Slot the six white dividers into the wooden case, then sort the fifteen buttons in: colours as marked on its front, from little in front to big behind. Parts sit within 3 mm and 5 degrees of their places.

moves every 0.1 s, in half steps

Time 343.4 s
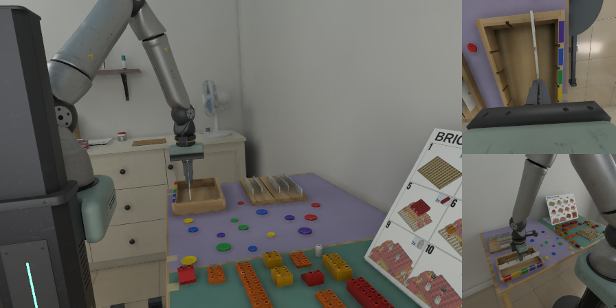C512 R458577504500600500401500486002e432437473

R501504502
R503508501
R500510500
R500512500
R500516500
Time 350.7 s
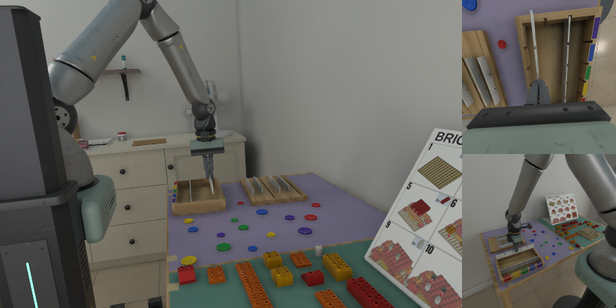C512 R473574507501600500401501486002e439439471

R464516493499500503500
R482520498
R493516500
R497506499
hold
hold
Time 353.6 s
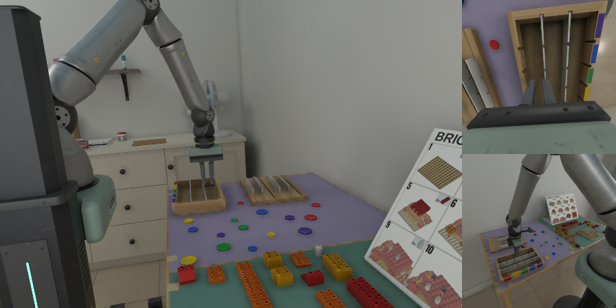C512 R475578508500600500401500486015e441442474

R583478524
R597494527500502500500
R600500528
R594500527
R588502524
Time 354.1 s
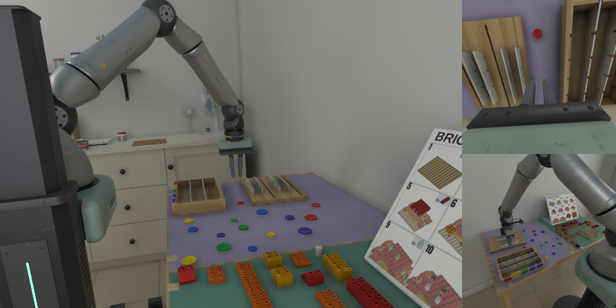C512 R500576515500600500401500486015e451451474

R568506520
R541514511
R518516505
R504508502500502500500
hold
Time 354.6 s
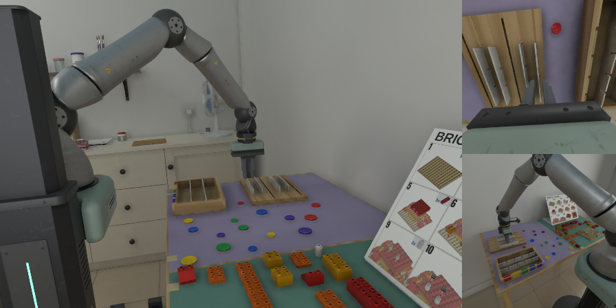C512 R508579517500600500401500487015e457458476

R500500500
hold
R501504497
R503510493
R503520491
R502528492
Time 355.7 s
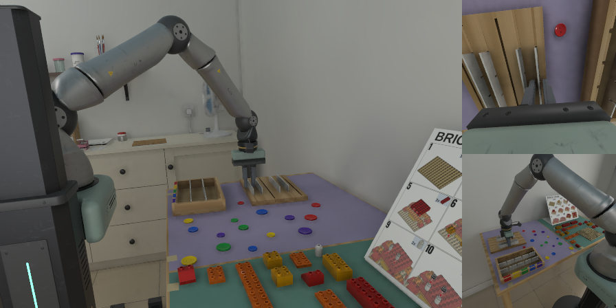C512 R509586515500600500401500487015e459462477

R500500500499500498485
hold
hold
hold
R500498500
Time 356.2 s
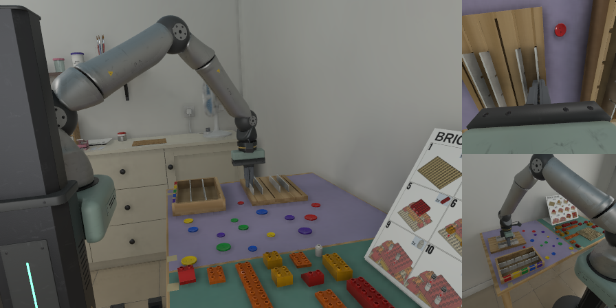C512 R509586515500600500401500487002e459462477

R500486500
R500470500
R495452496
R490444492
R481456486501508502500
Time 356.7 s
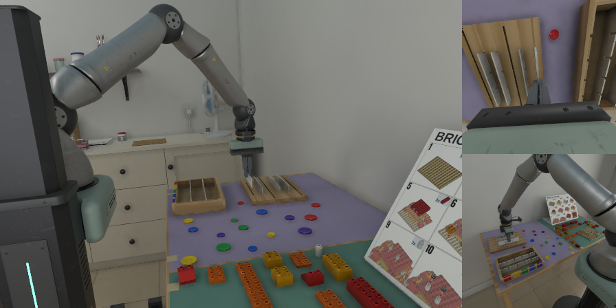C512 R507576514501600500401501488002e456455474

R472474483501518502500
R471488481500526500500
R469496482500532500500
R471500481500536500500
R471500481498536501500
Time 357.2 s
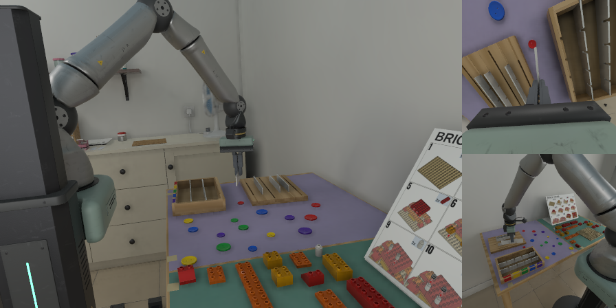C512 R499573509500600500401500517002e450448473

R471500481498536501500
R471500481500538500500
R471500481500538500500
R471500481500536500500
R471500481500536500500
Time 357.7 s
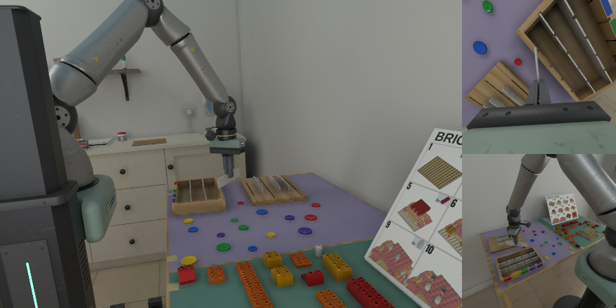C512 R491573503500600500413500550002e443444474

R469500482500536500500
R468500480500536500500
R471500481500536500500
R471500481500536500500
R471500481500536500500
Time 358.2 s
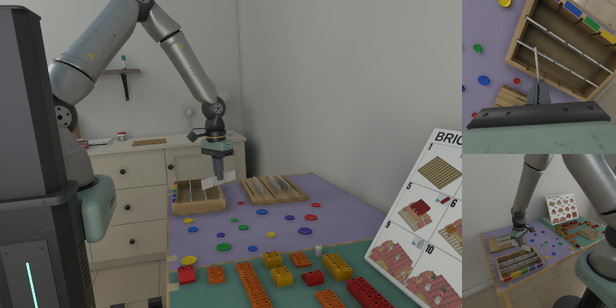C512 R483573498501600500436500576002e437440474

R471498481500536500500
R471500481501536502500
R471502481499536503500
R470500479498536501500
R469500482500536500500
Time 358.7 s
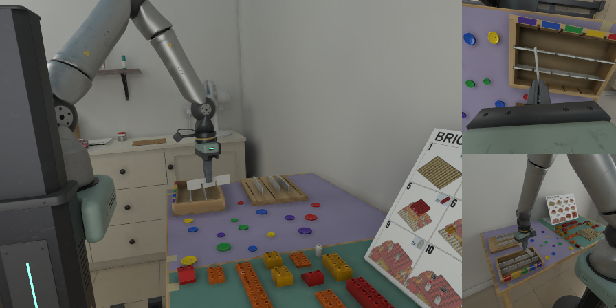C512 R474573493500600500466500594002e432437474

R471500481500536500500
R470504479500530500500
R468508480500520500500
R475516483500510500500
R483522489500504500500
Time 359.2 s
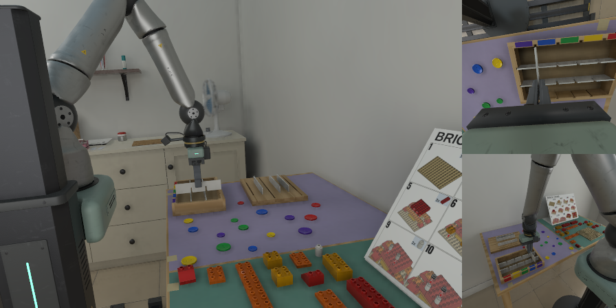C512 R467576488500600500485500599002e429435474

R492516496
hold
R500500500
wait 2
R500502500
R501504502
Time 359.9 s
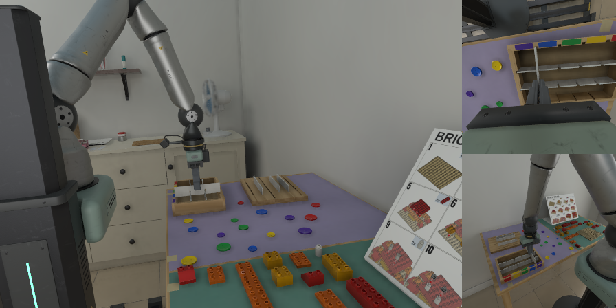C512 R466577488500600500486500599002e430436474

R501506502
R500510500
R500516500
R500520500
R500524500
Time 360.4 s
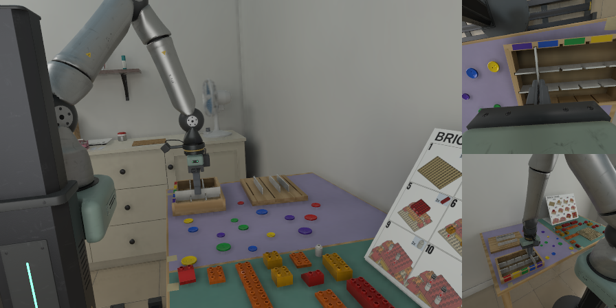C512 R466581488500600500486500599002e433439476

R500528500
R500526500
R500518500
R500510500
hold
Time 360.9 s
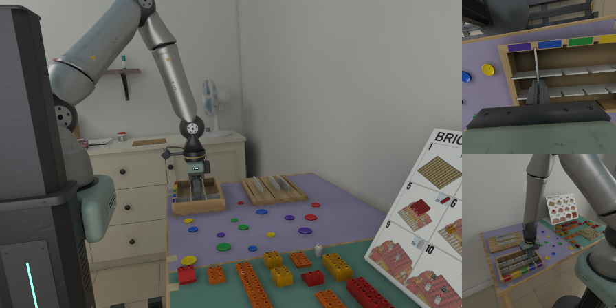C512 R466586488500600500486500599002e437442477

hold
R502502499500500500513
hold
hold
hold
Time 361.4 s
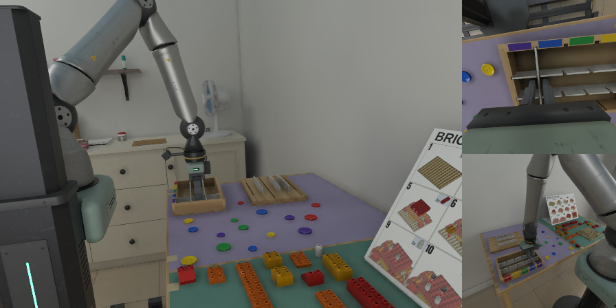C512 R466587488500600500486500599015e438443477

R498490501
R500474500
R508462504500498500500
R519458511500496500500
R529466519500488500500
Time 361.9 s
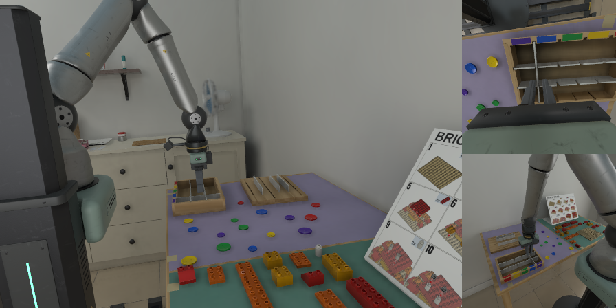C512 R469578489500600500483500599015e433438475

R533482521500474500500
R536494522499466498500
R538498521499464498500
R536500522500462500500
R537500523500462500500
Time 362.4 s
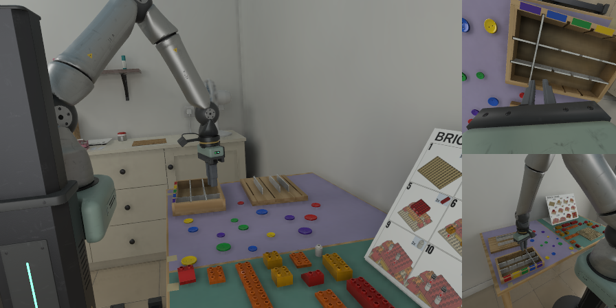C512 R479577495500600500452500588015e436440475

R537498523500462500500
R536500522500464500500
R536500522500464500500
R536498522500462500500
R536500522500462500500
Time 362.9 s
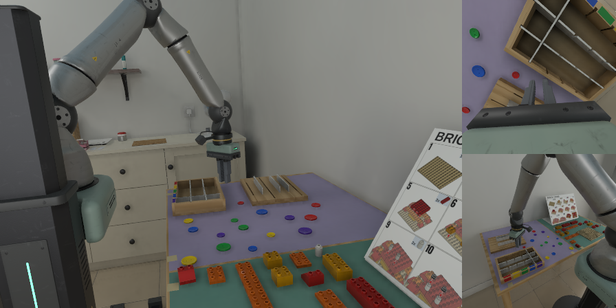C512 R489576502500600500424500565015e442444475

R538500521500464500500
R536498522500464500500
R536498522502464499500
R537500523502464499500
R536500522500462500500
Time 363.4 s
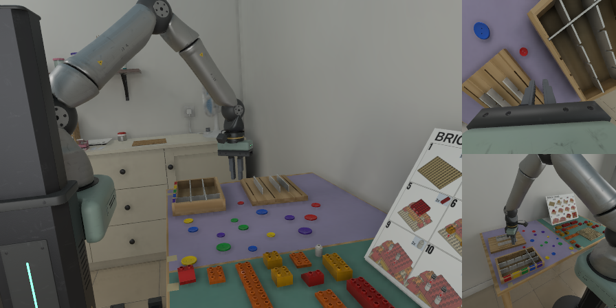C512 R499576508500600500406500535015e449449475

R536500522500462500500
R536498522500464500500
R536500522500464500500
R537500523500462500500
R539500522500466500500
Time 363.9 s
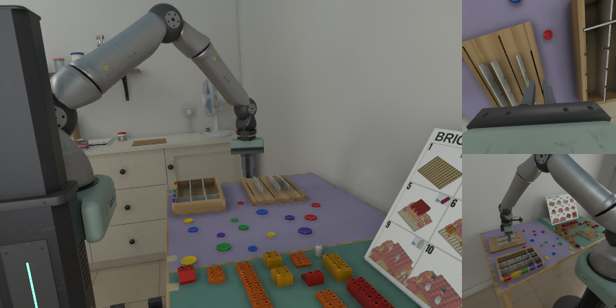C512 R509576514500600500400500500015e456455474

R537502523502470499500
R532508520501478497500
R524516515
R515516512500498500500
hold
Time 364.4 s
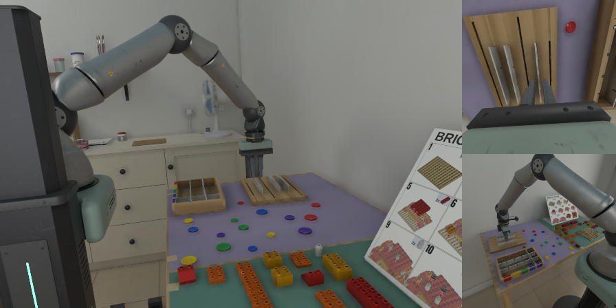C512 R516579518500600500401500487015e461462475

hold
hold
R501506494
R502514489
R502524489
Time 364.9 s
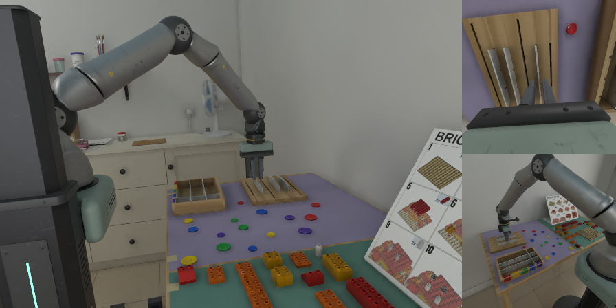C512 R516581517500600500401500487015e461463475

R502530492
R501526497
R502518499
R500510500
hold
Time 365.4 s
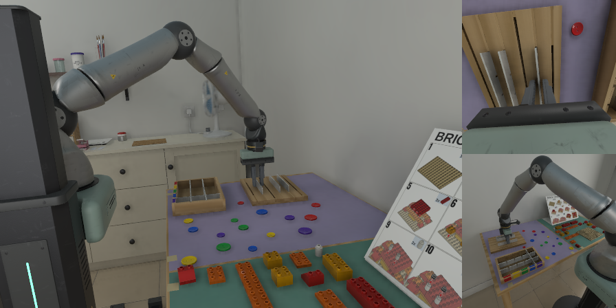C512 R516586516500600500401500487015e463466476

hold
R500500500500500500485
hold
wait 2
R500498500
R500486500
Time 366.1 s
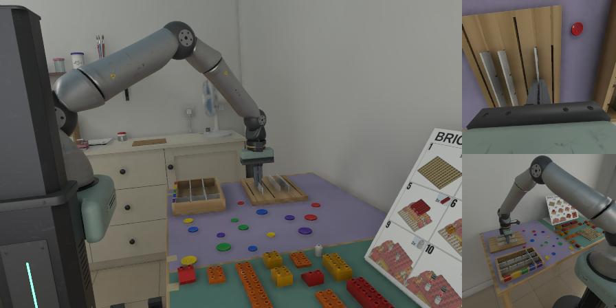C512 R516586516500600500401500487002e463466476

R500470500
R494452499
R487444502500502500500
R473454503500510500500
R464474504500518500500
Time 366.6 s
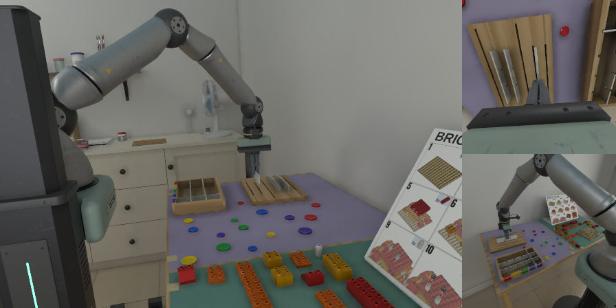C512 R513575516500600500400500490002e458457474

R461488506500526500500
R461496506500532500500
R460500505498536501500
R462500504501538502500
R462500504500536500500
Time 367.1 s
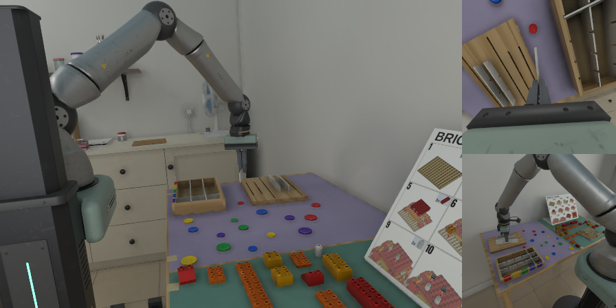C512 R503573518500600500402500521002e450452477

R460502505500536500500
R461500506500536500500
R462500504500536500500
R460500505500536500500
R461500506500536500500
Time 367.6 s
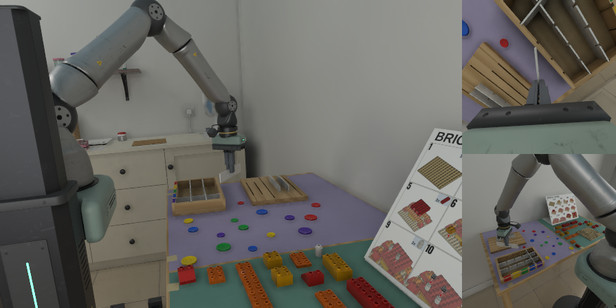C512 R492573519501600500415500553002e442449481

R463500505501536502500
R462500504501536502500
R460500505500536500500
R460500505498538501500
R460500505498538501500
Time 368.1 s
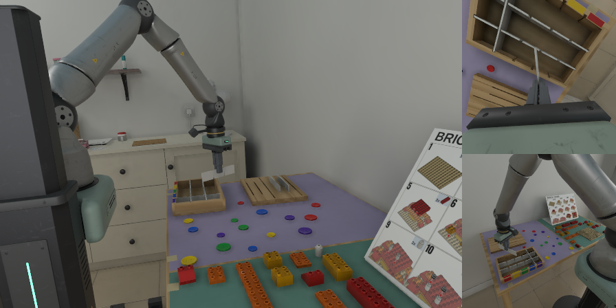C512 R481573520500600500439500579002e434446484

R462500504500536500500
R460500505500536500500
R463500505500536500500
R460502505500536500500
R460502505500534500500
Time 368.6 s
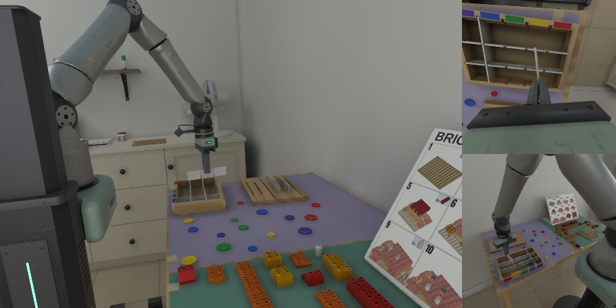C512 R470573521500600500470500595002e424444487

R458504506500528500500
R460508505500520500500
R469516504500510500500
R482522502
R493516500
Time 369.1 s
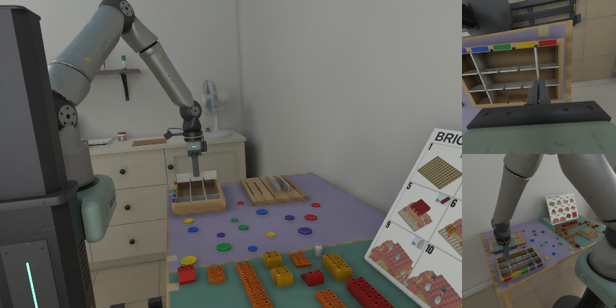C512 R461577523500600500486500599002e419445490

hold
R500500500
hold
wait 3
R500502500
R500506500
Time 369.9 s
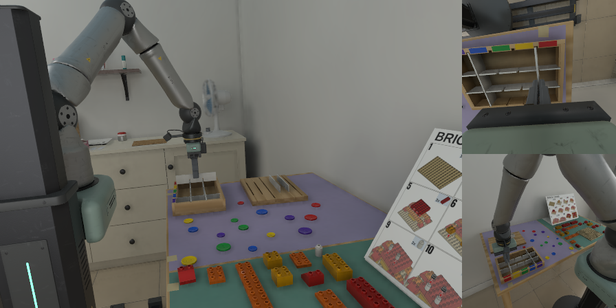C512 R461577523500600500485500599002e419445490

R500510500
R500516500
R500520500
R500524500
R500528500
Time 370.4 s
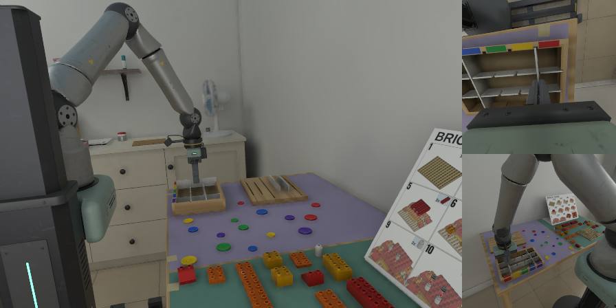C512 R461582523500600500485500599002e421448492

R500526500
R500518500
R500510500
hold
hold
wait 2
